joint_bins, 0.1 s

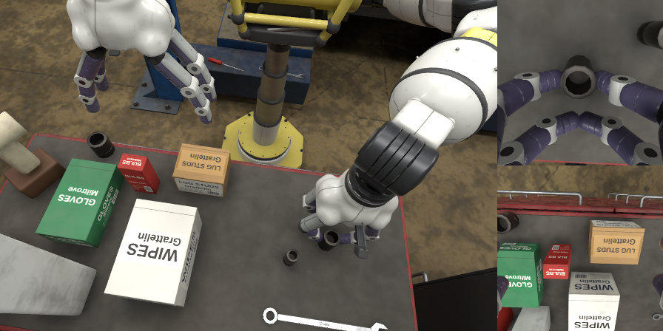R joints 140 26 -122 73 -47 99 127, 720 -293 274, 0 0 -100, 0 100 0, 202, tips 29 -117 235, 29 116 235, -29 116 235, -29 -116 235. L joints 116 8 -117 52 -56 89 -53, 879 134 48, 0 0 -100, 0 -100 0, 35, tips 29 28 234, 29 -33 235, -29 -12 228, -29 10 228. Torso joints 571. Camera 1111 -78 748, -48 0 -88, -9 100 4

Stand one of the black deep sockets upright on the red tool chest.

128 128 128 128 128 128 128 255 128 128 128 128 128 128 128 128 128 128 128 128 128 128 128 128 128 128 128 50 128 130 128 128 126 128 128 126 128 128 130 128 128
